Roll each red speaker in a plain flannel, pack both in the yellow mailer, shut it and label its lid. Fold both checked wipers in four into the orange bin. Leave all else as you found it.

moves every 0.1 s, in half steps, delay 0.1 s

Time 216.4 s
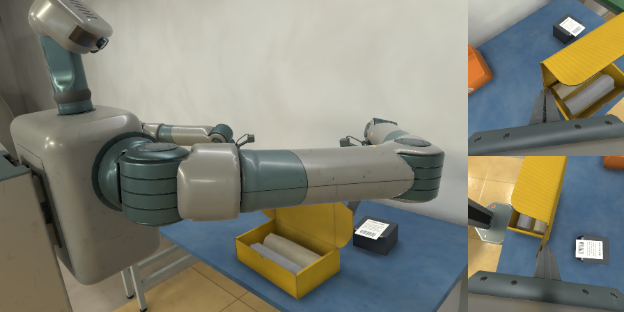C518 R569633491474595518572507569000e565562397 L507638552544589511523500403003e395572569

R475498506507500500500 L508496477500450500500
R476498507506502498500 L509496479500450500500
R479498508 L509496479500452500500
R480498509503502498500 L509496481500454500500
R481498511502502496500 L508496484500458500500
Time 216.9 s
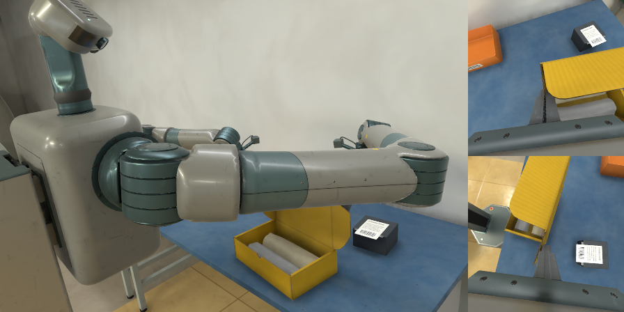C518 R564633493474594522573504568000e565562394 L509638548538589525555500416003e404577566

R479498512 L508496487500464500500e550508481
R482498513501502494500 L506496488500470500500
R484498512501502494500 L504496492500478500500
R486498512 L503496493500484500500
R490496510499500496500 L501496494500490500500
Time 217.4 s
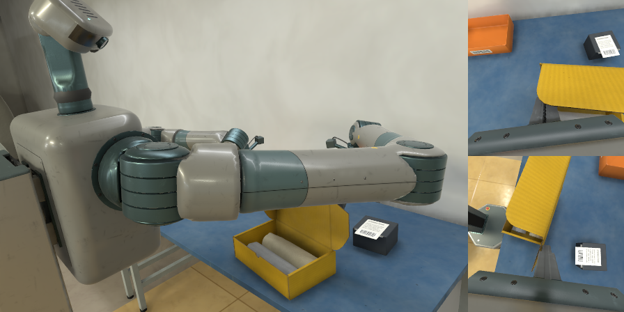C518 R561633495478595523574501567000e565562395 L511638546531589532572500431003e413579563

R493496507
R493498505
hold
R496498501
hold
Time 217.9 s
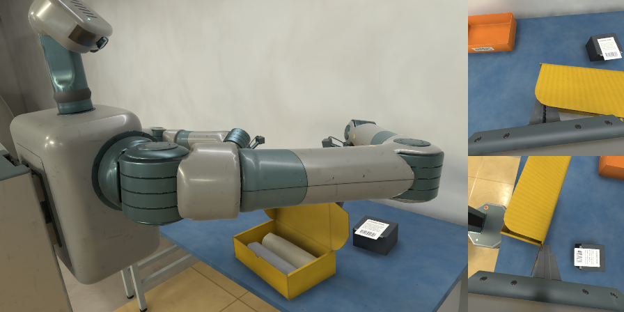C518 R560633497479595523574500567000e565562397 L511637546530589533574500433003e415579563

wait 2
R509480499
R519460499500500500510
R530434491503500500508
R535420480505500504500
R537412466506500505505 L499496498502498499500
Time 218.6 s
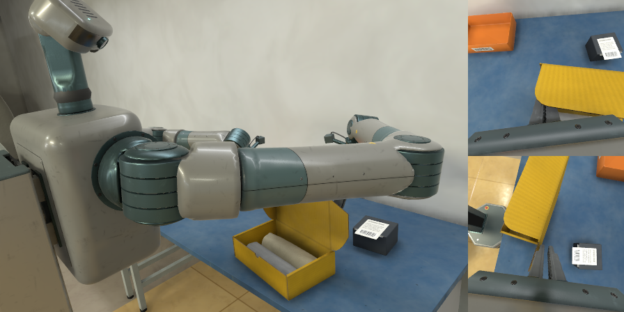C518 R562628497479595523574500568006e565559397 L511637546530589533574500433003e415579563

R538410456507500507510
R539410448509500509500
R540414442510500507504
R541418434511500509500
R544420427511500509504
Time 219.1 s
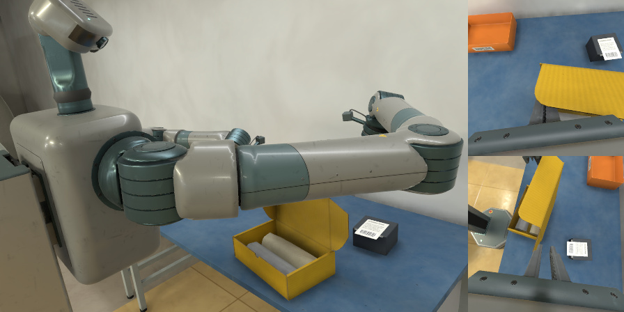C518 R571611489474593528574500568020e567553387 L511637546530589533575500433003e415579562

R543428425509500509500
R539438428507500507500
R529452438506500505500 L497498500
R522462448
R513476466502500503500
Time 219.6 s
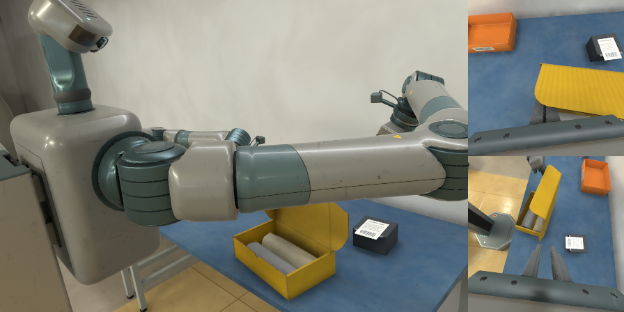C518 R580597475469589534574500567024e568550374 L511637545530589533575500433003e415579562

R504486482501500502503
hold
hold
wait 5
R497498502
hold
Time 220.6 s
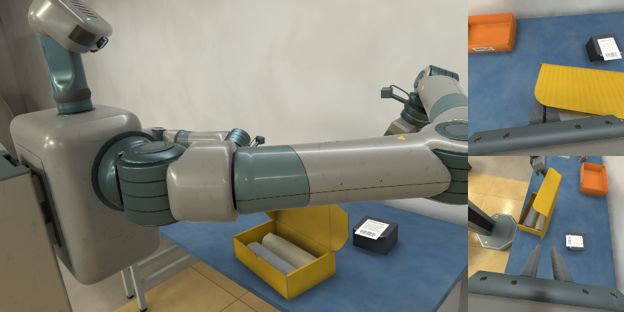C518 R582595471468588535574500567027e568549371 L511638545530589533575500433003e415579562

hold
R496498501
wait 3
R494496502501500502500
R490494507504498502500e501496509
R485492513508498504500e501498509
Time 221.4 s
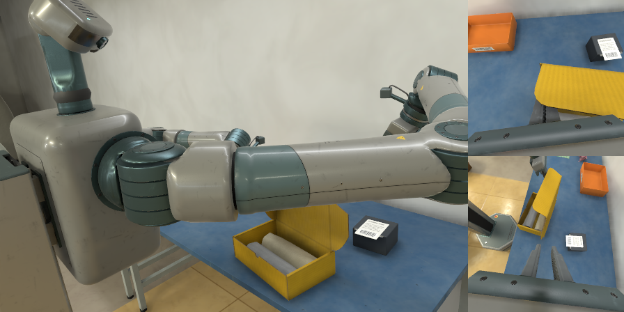C518 R582595472468588535574500567027e568549371 L511638545530589533575500433003e415579562

R477488519512496506500e501498504
R470484526517496510500e501506504
R463478531521496512500e500510500
R458472537526496516500e501510502
R453466541528496519500e500514500
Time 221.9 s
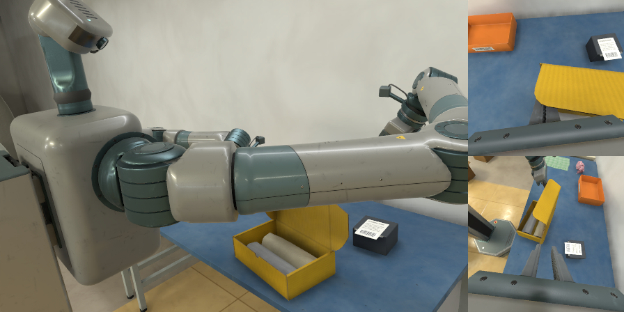C518 R578593476463583541572498569027e568549370 L511638545530589533575500433003e415579563

R451458545532496521500e500514500
R452450549536498523500e500518500
R451442552539500524500e499516496
R451434552541502527500e499520496
R455424551544504530500e499518496
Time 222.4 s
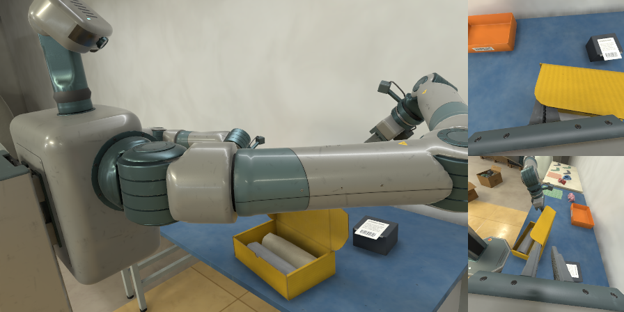C518 R568585485451566557571494570027e568551369 L511638545530589533575500433003e415579562

R463414551545508532500e497520490
R473408549546512534500e497522490
R482402544547516535500e499524491
R495398541547520538500e497526490
R511396536545524539500e497522490
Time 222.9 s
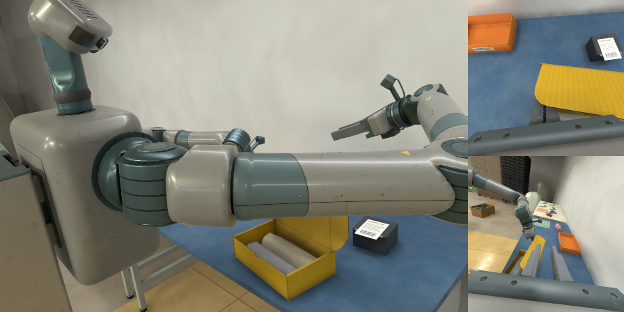C518 R561568495443534575577490563027e567555365 L511638545530589534575500433003e415579563

R528400532542528541500e496524488
R543406526539534544500e496522483
R558418520534538544500e494526482
R574434514529540548500e493526480
R589450508522544548500e495526486
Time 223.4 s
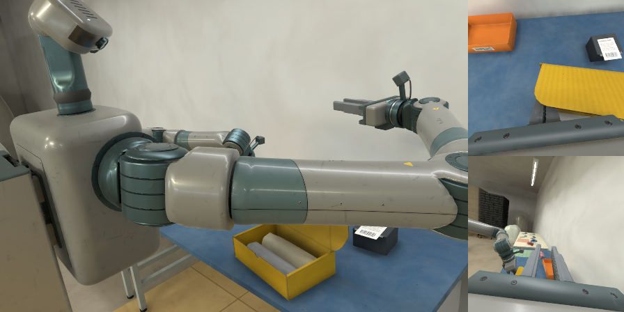C518 R567549501455496589589499545027e566558361 L511638545530589534575500433003e415579563

R597472502514544551500e494528485
R604494497507546551500e494526485
R603520493501546553500e494524485
R600544488494544553500e492522479
R592570484485540555500e492520479
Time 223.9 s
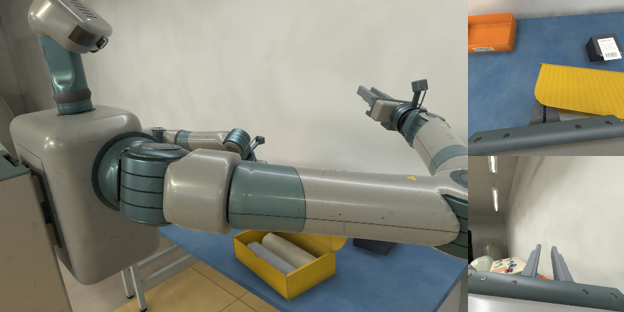C518 R587544503489477597594529517027e565563357 L511638545530589534575500433003e415579563

R578592479478536555500e493522483
R564612476472532557500
R546628472466528559500e493516483
R533636467462524567500e494510485
R519636464460522578500e497500490
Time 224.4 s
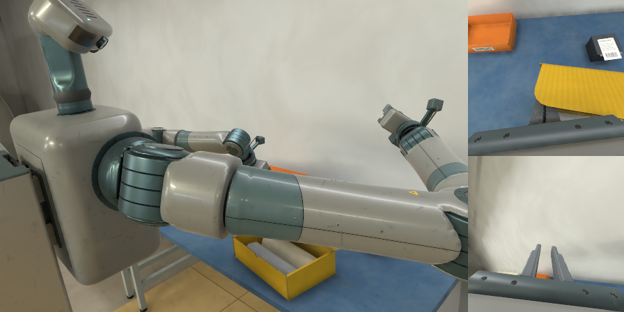C518 R603563499520495598577563488027e563567351 L511638545530589534575500433003e415579563

R511624463462522588500e500494497
R502602462464526594500e504482502
R497582458468530596500e507476510
R489564454470532595500e508470511
R480554451471534594500
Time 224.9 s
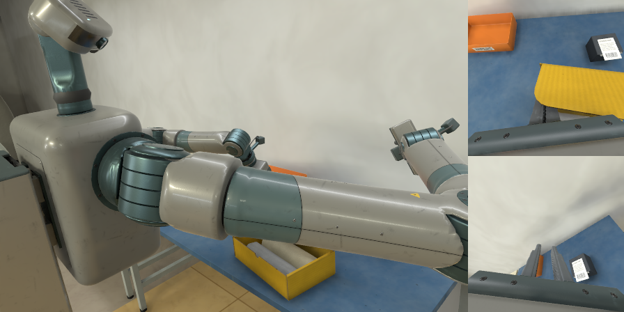C518 R607587492526535590526587458027e563566350 L511638545530589534575500434003e415579562

R470544448472536589500
R462536446470536582500
R453528445471534577500
R448520444471532572500
R443512445472530567500
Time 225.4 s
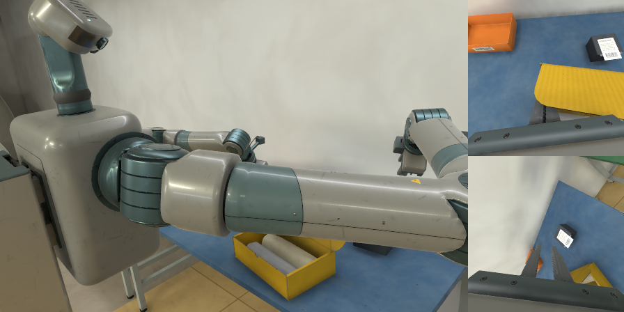C518 R602596481515566574463573443027e564560351 L511638545530589534575500433003e415579563

R443506445471528560500
R442502446471526555500
R445496446472524550500
R447494449472522544500
R450490454475518537500
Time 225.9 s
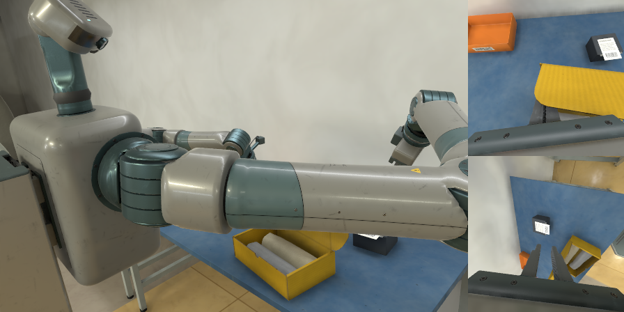C518 R592598470497582557427538443027e565556352 L511638545530589534575500433003e415579562

R454488459477516533500
R459486463481514528500
R465486468482512523500
R470490472484510519500
R476490480488506514500
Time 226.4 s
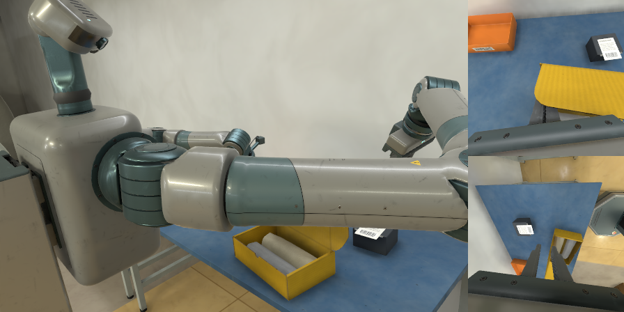C518 R584596461484588545415511448027e565553352 L511638545530589534575500433003e415579562

R482492486493504510500
R489494491495502506500
hold
R496496498
hold
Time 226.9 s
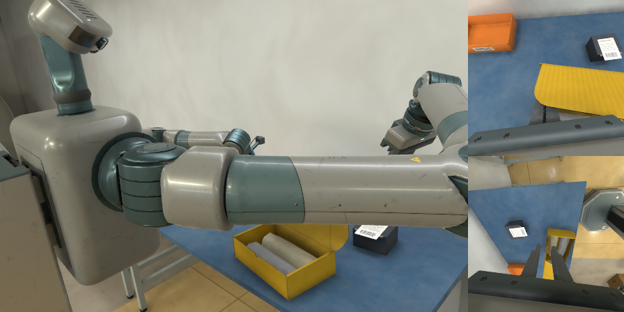C518 R581595458479589540413502451027e565552353 L511638545530589534575500433003e415579563

hold
R490510510
R482522520
R473540534
R466550546
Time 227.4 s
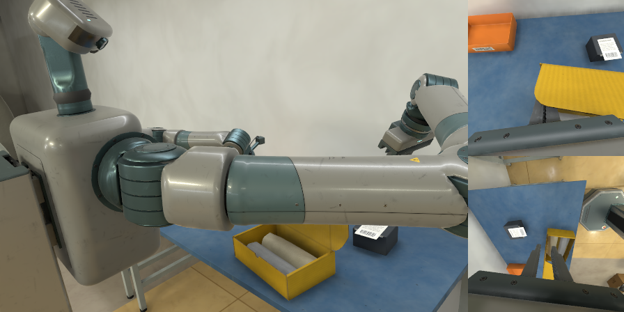C518 R579598460479589540413501451027e566553353 L511638545530589534575500434003e415579562

R463560551
R461564555
R461564555
R459562553
R463556551
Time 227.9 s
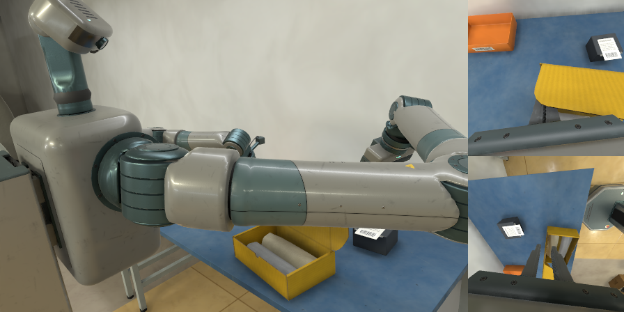C518 R572610470479589540413501451027e566558360 L511638545530589534575500433003e415579562

R465552544
R472542537
R478532528
R486520518
R491508509
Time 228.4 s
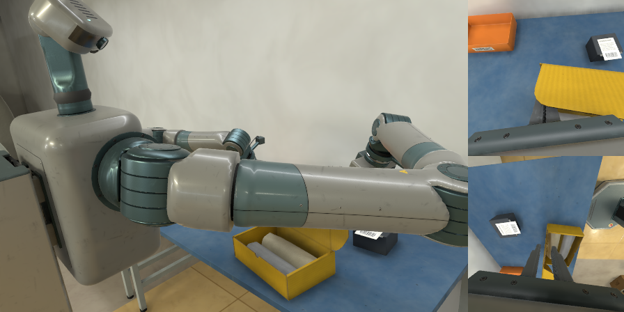C518 R567619478479589540413501451027e566564367 L511638545530589534575500433003e415579562

hold
hold
hold
R493510505
R491524511
R487544519
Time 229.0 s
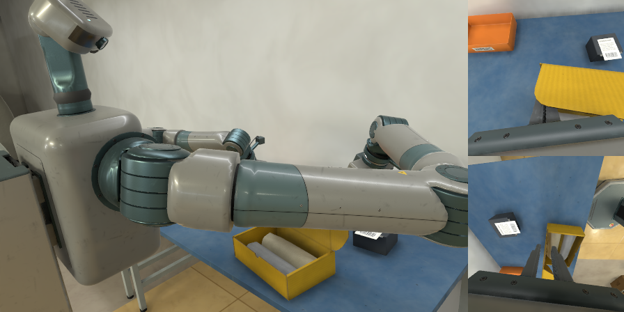C518 R566621479479589540413501451027e566564368 L511638545530589534575500433003e415579562

R481558526500502500497
R479566529e496530532
R479566529
R484556526502500499500
R487542519
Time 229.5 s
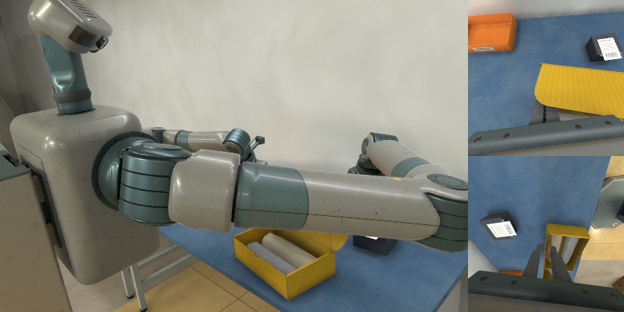C518 R563633485479589540413501451024e566570372 L511638545530589534575500433003e415579563

R491524511
hold
hold
R497498500500500500493
hold
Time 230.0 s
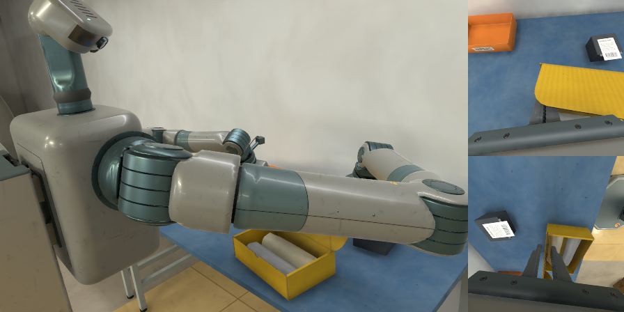C518 R562638487479589541413502451024e565573375 L511638545530589534575500433003e415579562

hold
R499498498500500500495
hold
hold
hold
R497496500500500500496
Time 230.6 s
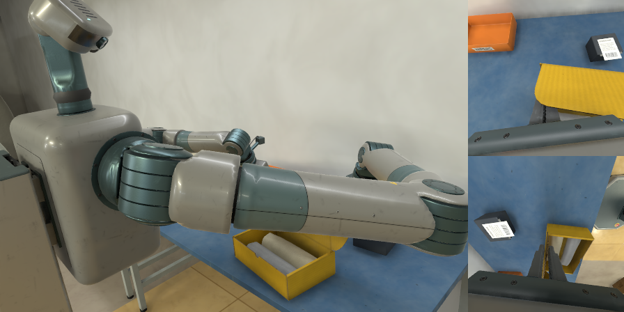C518 R562638487479589540413501451012e565573375 L511638545530589534575500433003e415579562

hold
R497496500500500500497
hold
hold
hold
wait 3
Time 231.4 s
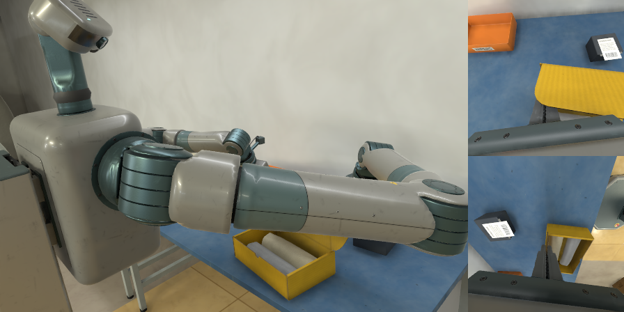C518 R562638487479589540413501451002e565573375 L511638546530589533575500433003e415579562

R497498500500502500500
R497498500500506500500
R497498500500512500500
R494498499500520500500
R493498500500528500500
R492498499500534500500
R491498501500538500500
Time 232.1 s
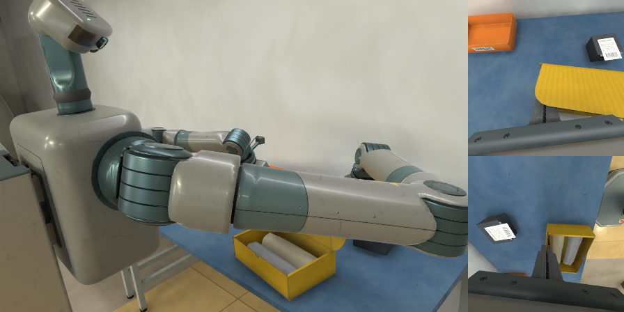C518 R561638487482589542409501459002e565573373 L511637546530589534575500434003e415579562

R491498501500542500500
R490498503500544500500
R489498505500546500500
R489498505501546502500e500502507
R489498508501546502500
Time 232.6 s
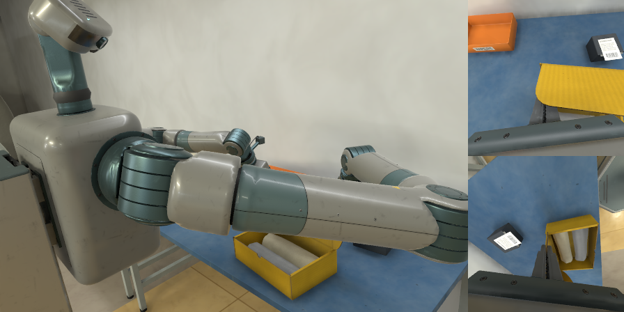C518 R560638487495589546401501486003e565574371 L511637546530589534575500434003e415579562

R489498508501546502500
R488498511500546500500
R489498513500546500500
R488498514500544500500
R489498515501544502500
